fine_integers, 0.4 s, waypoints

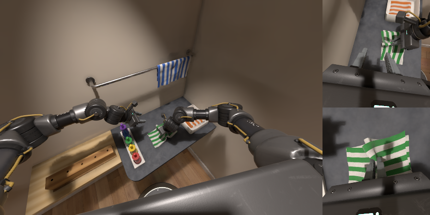R 523 -105 47, 37 18 -91, 45 -89 0, 7. L 551 27 206, 36 -55 -75, -92 -35 -18, 49. Base. Head -11 49. Camera 127 -15 772, 65 -13 -75, -20 -98 0
52287,-10537,4742,-29047,-6878,-6229,674,55112,2679,20633,21970,-16200,9585,4913,0,0,0,-1993,8512

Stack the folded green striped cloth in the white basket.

52319,-10458,5837,-29037,-6848,-6097,586,55097,2681,20623,21954,-16225,9610,4913,0,0,4,-1989,8512
